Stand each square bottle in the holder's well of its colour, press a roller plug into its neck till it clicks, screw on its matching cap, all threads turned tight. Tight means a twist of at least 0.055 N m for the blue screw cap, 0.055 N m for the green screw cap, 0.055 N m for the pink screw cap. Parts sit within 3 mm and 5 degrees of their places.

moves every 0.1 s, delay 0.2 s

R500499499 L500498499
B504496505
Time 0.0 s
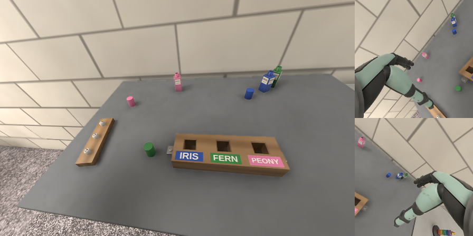C544 R564494286500600500527500596080t513490603i518589604m503590605e602491221 L466496296500600500473500404081t513510603i518411604m503410605e400497271 E517523

L500499498 B512487517
B522476530
R506501502 B529469539
B530469540
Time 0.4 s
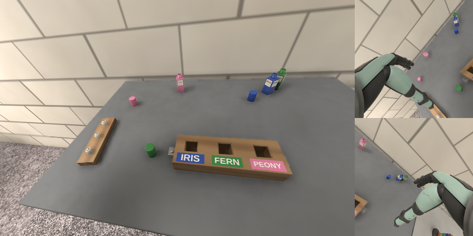C544 R564494287501600500527500596080t513490603i518589604m503590605e604492222 L466496297501600500473500404081t513510603i518411604m503410605e403497272 E517523

B524475532
L494497496 B513486518
hold
hold
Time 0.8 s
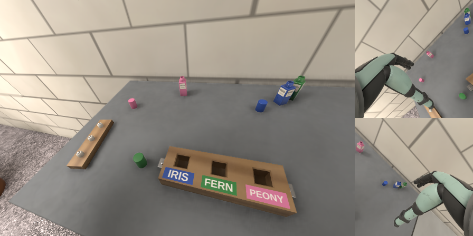C544 R564494286499600499527501596080t513490603i518589604m503590605e599491218 L466496296499600499473499404081t513510603i518411604m503410605e398496270 E517523

hold
hold
hold
hold
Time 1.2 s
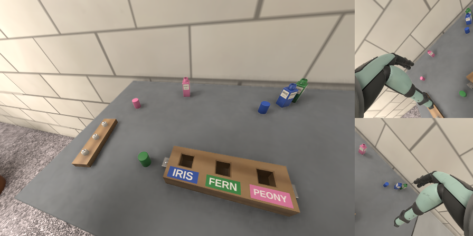C544 R564493286500600500527500596080t513490603i518589604m503590605e603491221 L466496296500600500473500404081t513510603i518411604m503410605e401497271 E517523

hold
hold
hold
hold
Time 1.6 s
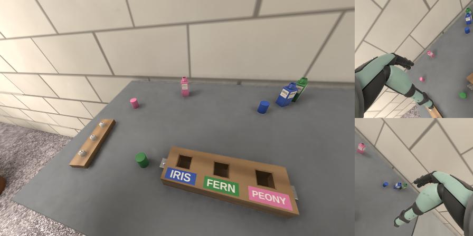C544 R564494286500600500527500596080t513490603i518589604m503590605e602491220 L466496296500600500473500404081t513510603i518411604m503410605e400497271 E517523

E496510
E486534
E474563
E467580
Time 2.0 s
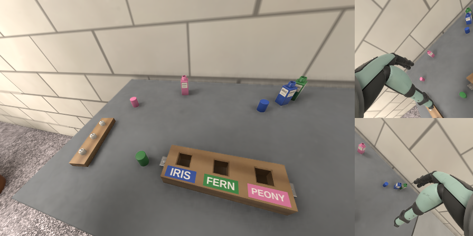C547 R563493288500600500525500597080t513490603i518589604m503590605e602490223 L465495296500600500475500403081t513510603i518411604m503410605e400496269 E516525

E469575
E480551
hold
hold
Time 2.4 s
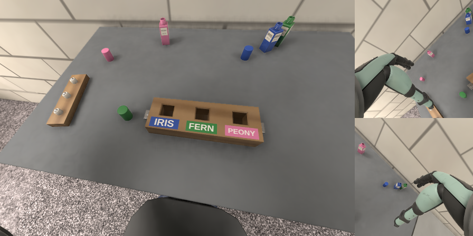C565 R555487299500600500514500599080t513490603i518589604m503590605e602484239 L457489296500600500486500401081t513510603i518411604m503410605e396490262 E509543

hold
hold
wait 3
R500500499 L500499499
Re502497501 L500500499e498498501
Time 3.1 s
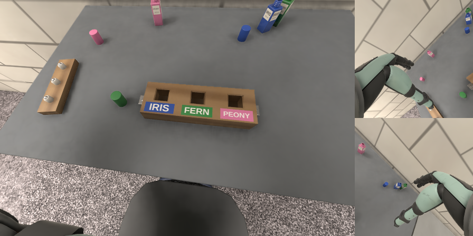C567 R554486300500600500513500599080t513490603i518589604m503590605e602483241 L456489296500600500487500401081t513510603i518411604m503410605e395489261 E508545

Re504494499 Le496495499
R500499498e505491498 Le494492498
Re506491498 Le494491498
Re506488498 Le493489496
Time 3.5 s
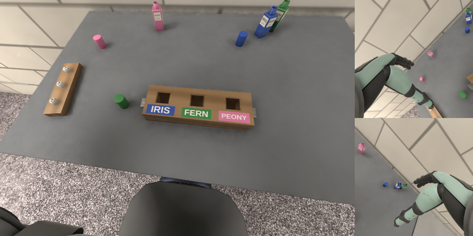C566 R555490302500600500513500599080t513490603i518589604m503590605e603486242 L457493298500600500487500401081t513510603i518411604m503410605e394492263 E508545

Re506487497 Le493487495
Re505486496 Le493486494
Re505486496 Le493486494
Re504486496 Le494486494
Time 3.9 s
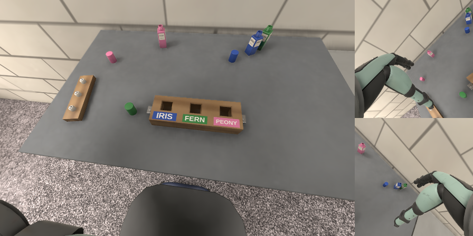C563 R556503309500600500513500599080t513490603i518589604m503590605e607493247 L458505305500600500487500401081t513510603i518411604m503410605e392499267 E508545

R500499499e503486496 Le495486494
Re503488497 L500499499e496487495
R500498500e502489497 L500498499e496488495
R501498499e501491498 L500498499e497491497
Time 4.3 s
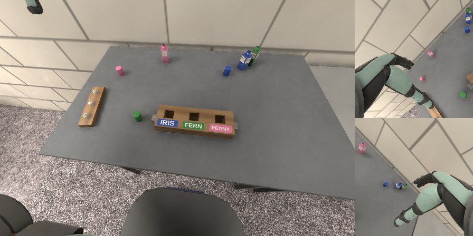C559 R557515315500600500513500599080t513490603i518589604m503590605e610498251 L459517312500600500487500401081t513510603i518411604m503410605e390505271 E508545

Re501494499 L500498499e499494498
R500497499 L500497499e500496499
hold
hold
